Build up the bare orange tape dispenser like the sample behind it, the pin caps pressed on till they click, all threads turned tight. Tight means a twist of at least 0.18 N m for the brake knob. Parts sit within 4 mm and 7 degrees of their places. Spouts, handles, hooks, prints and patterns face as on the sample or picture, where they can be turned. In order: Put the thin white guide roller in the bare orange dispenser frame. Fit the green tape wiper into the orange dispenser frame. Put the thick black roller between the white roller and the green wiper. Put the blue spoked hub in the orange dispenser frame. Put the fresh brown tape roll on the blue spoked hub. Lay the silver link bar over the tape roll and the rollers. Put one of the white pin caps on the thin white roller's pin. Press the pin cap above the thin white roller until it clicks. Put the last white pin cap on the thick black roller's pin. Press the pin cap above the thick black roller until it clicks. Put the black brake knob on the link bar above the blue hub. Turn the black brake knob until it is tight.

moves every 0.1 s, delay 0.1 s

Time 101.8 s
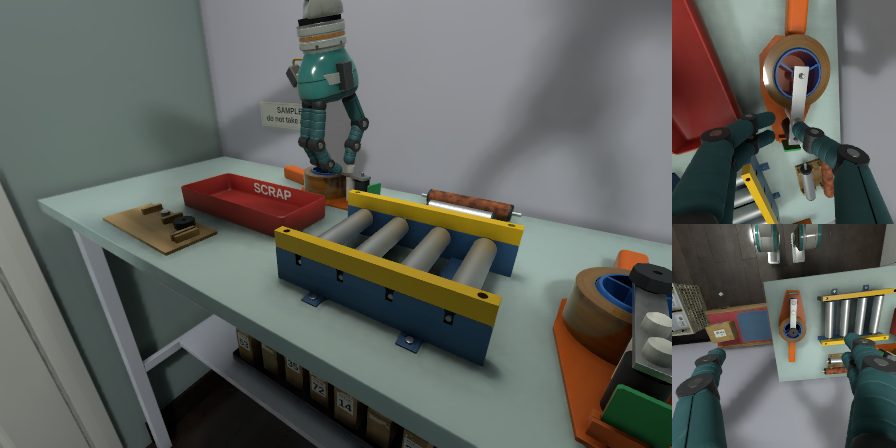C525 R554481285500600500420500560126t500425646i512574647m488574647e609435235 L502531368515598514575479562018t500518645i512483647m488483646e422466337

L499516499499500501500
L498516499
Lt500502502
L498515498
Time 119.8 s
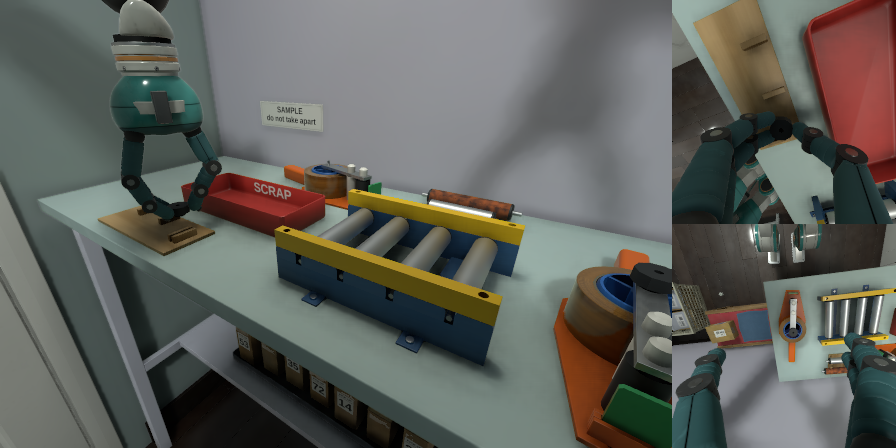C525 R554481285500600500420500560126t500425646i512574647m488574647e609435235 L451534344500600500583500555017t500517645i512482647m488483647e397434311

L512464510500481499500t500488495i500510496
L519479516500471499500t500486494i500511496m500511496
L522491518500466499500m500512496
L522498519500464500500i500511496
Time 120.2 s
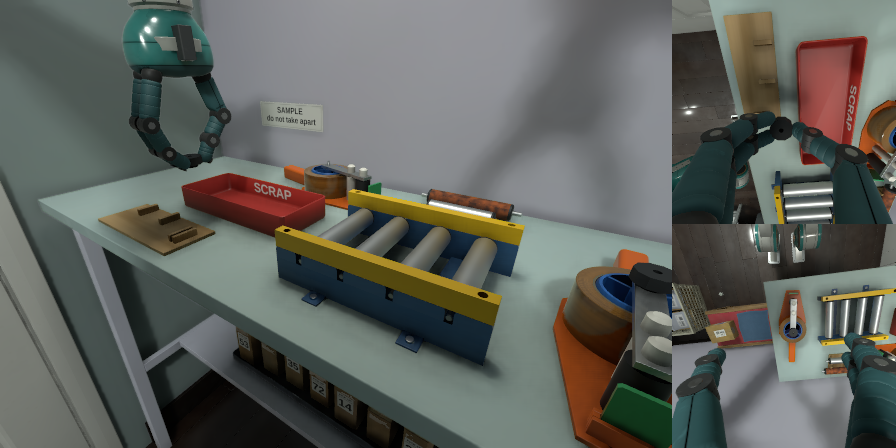C525 R554482285500600500420500560126t500425646i512574647m488574647e609436235 L458523350501600501556499583017t500516645i512483647m488483647e398436314

L522500519500463500500t500485494
L522500519500464499500
L522500519500464499500
L522500518500464500500e517524521
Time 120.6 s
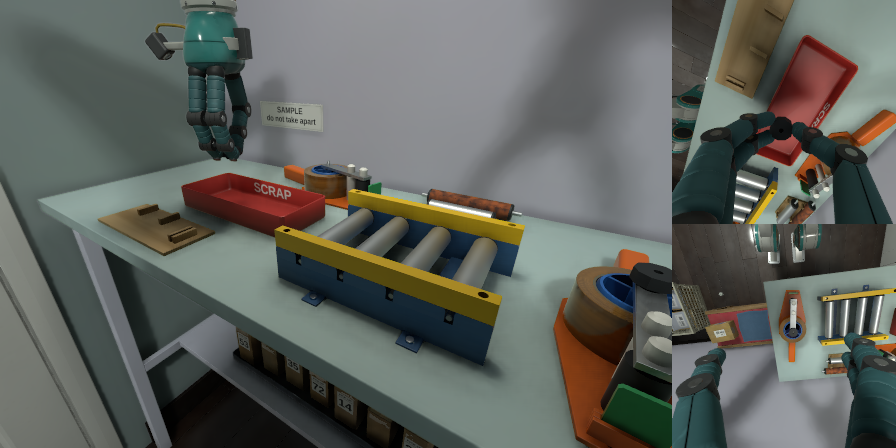C525 R554481285500600500420500560126t500425646i512574647m488574647e609435235 L468523358501600501504499600017t500516645i512483647m488483647e403449323

L523500518500464500500
L523500519500464499500
L522501519500463499500
L522500518500463500500
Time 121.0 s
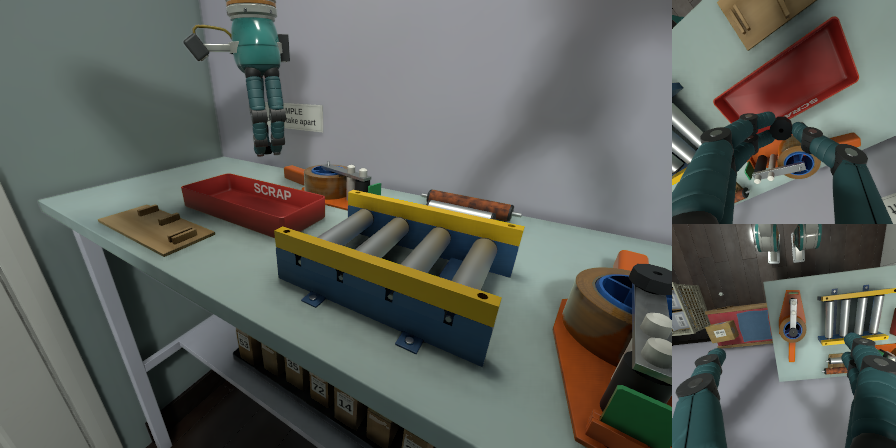C525 R554482285500600500420500560126t500425646i512574647m488574647e609436235 L478523367501600501451500587017t500516645i512483647m488483647e411458331

L522500518500464500500
L522500519500464500500
L522500519500464500500
L522501518500464500500
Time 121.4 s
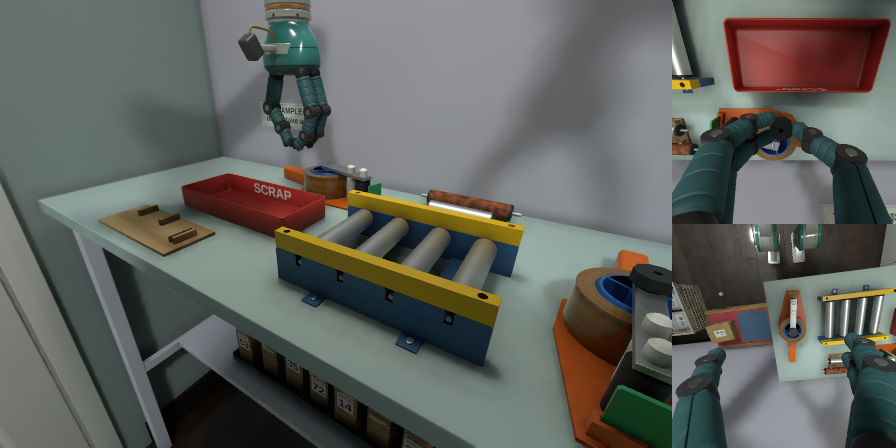C525 R554482285500600500420500560126t500425646i512574647m488574647e609436235 L488523375500600501413500549017t500516645i512483647m488483647e422465337

L521503518500465500500
L520505517500467499500
L515511512500476499500
L508515507500486500500
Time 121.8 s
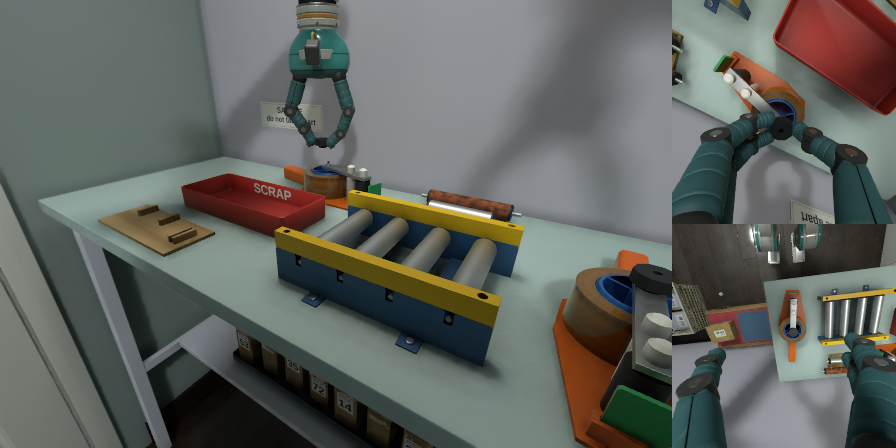C525 R554482285500600500420500560126t500425646i512574647m488574647e609436235 L496526382501600500400501504017t500516645i512483647m488483647e433470341

L503512503501494500500
L501507501
L500503500
L500501500500500500500
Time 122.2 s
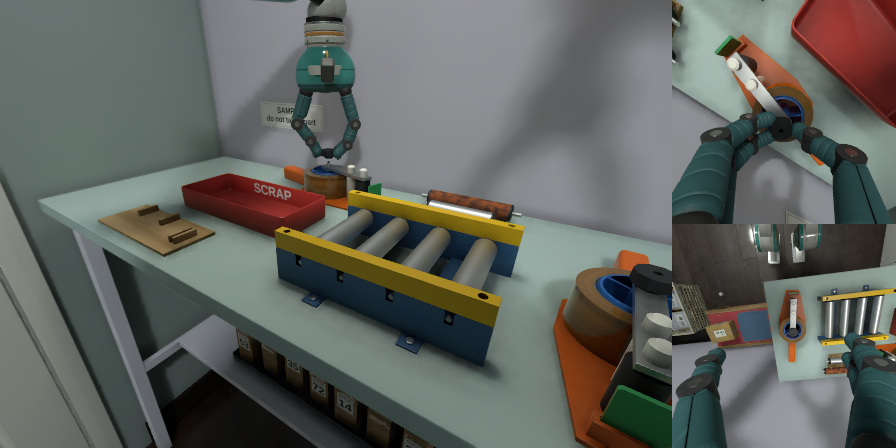C525 R554482285500600500420500560126t500425646i512574647m488574647e609436235 L497530383501600501400501498017t500516645i512483647m488483647e434472341

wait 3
L499501500
L499502499499500499500
L499502499
L500502500499500500500
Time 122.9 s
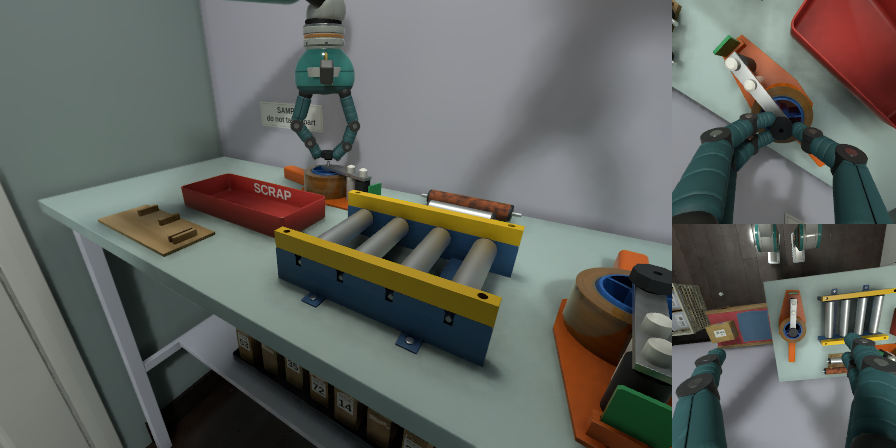C525 R554482285500600500420500560126t500425646i512574647m488574647e609436235 L497530383501600500400501498017t500516645i512483647m488483647e433472341

L500503500499500500500
L500504500
L500503500
hold
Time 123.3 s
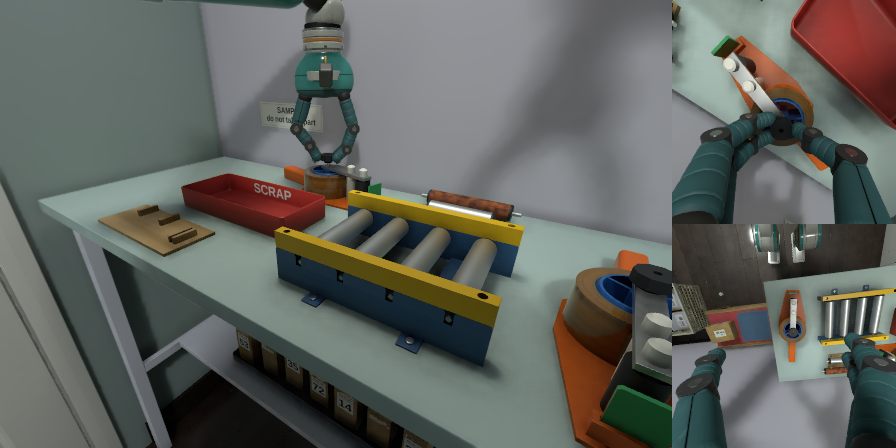C525 R554482285500600500420500560126t500425646i512574647m488574647e609436235 L497532383501600499400501498017t500516645i512483647m488483647e434473341

hold
L500501500
L500502500
L500503500
hold
